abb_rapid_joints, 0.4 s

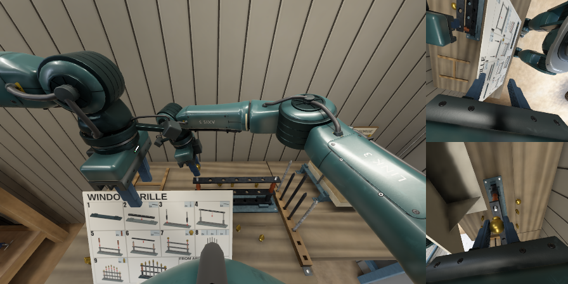R joints 97 -7 -102 67 -82 95 -18, 458 55 238, 0 -26 -97, 100 2 0, 27. L joints 126 47 -100 132 -61 87 -8, 294 148 361, 0 1 -100, -100 -1 0, 49. Torso joints 493. Base. Camera 116 0 615, 80 0 -60, 0 -100 0
T_ROB_R: MoveAbsJ [97.4,-7.4,-102.2,67.5,-82.5,95.2,-18.1], vmax, fine, tool0;
T_ROB_R: g_MoveTo 27.4;
T_ROB_L: MoveAbsJ [126.1,46.7,-100.3,132.1,-60.9,86.7,-7.5], vmax, fine, tool0;
T_ROB_L: g_MoveTo 48.8;
Set_torso [492.5];
Set_base [0.0,0.0,0.0];

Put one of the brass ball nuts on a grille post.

T_ROB_R: MoveAbsJ [96.9,-7.5,-102.5,67.3,-82.8,94.9,-18.1], vmax, fine, tool0;
T_ROB_R: g_MoveTo 18.1;
Set_base [0.0,0.1,0.0];
